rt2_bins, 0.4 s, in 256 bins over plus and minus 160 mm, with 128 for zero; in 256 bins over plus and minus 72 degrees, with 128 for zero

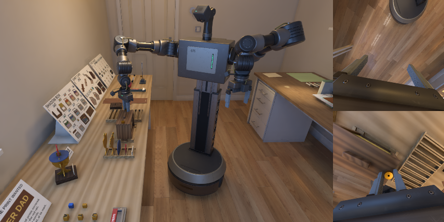R 516 -376 147, 0 0 -100, -31 -95 0, 28. L 485 321 339, 0 1 -100, -78 63 0, 110. Base. Camera 1495 437 793, -78 -41 -47, -46 89 1

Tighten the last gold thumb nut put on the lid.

0 128 128 128 128 128 214 191 128 128 128 128 128 128 0 128 128 128
